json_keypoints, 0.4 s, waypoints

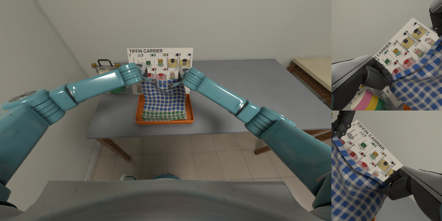R 626 -88 189, 34 0 -94, 94 1 34, 0, tips 17 49 121, 23 56 126, 4 50 123. L 628 116 210, 34 1 -94, -94 -1 -34, 0, tips 17 -47 122, 22 -58 127, 5 -49 123. Base. Head 0 55. Camera 127 0 612, 57 0 -82, 0 -100 0
{"right": {"points": [584.8, -87.9, 301.7, 616.2, -87.8, 185.4, 635.1, -87.6, 192.2], "thumb": [17.2, 48.6, 121.4], "index": [23.0, 55.6, 125.7], "middle": [4.5, 50.2, 123.4]}, "left": {"points": [586.8, 115.6, 323.1, 618.1, 116.2, 206.8, 637.0, 116.4, 213.6], "thumb": [17.0, -46.6, 121.9], "index": [21.8, -58.0, 126.6], "middle": [5.0, -48.6, 122.9]}, "base": [0.0, 0.0, 0.000], "head": [0.001, 0.961]}

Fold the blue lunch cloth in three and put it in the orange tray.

{"right": {"points": [604.6, -87.7, 287.4, 636.2, -87.6, 171.2, 655.0, -87.3, 178.1], "thumb": [19.0, 68.9, 110.6], "index": [19.4, 35.2, 116.1], "middle": [4.9, 44.1, 120.2]}, "left": {"points": [607.9, 116.0, 308.1, 639.5, 116.6, 191.9, 658.3, 116.7, 198.7], "thumb": [19.3, -68.8, 110.1], "index": [18.9, -34.0, 115.2], "middle": [4.9, -44.4, 120.5]}, "base": [0.0, -0.1, 0.000], "head": [0.001, 0.960]}
